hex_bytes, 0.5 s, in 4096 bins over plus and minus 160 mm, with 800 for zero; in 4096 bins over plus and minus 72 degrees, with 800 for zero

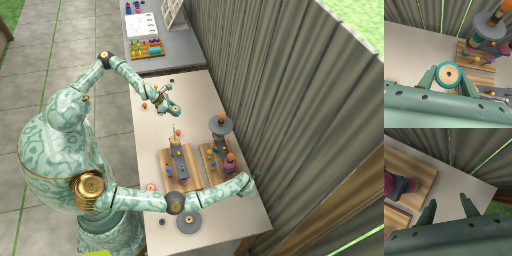R 253 1162 531, 21 94 27, 78 0 -62, 56. L -85 1025 930, 63 76 13, 20 0 -98, 54. Base. Camera 1309, 0 79 62, 100 0 0

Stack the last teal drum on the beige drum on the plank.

8008008008008008007C9954C7A4C68008008009D8800800800
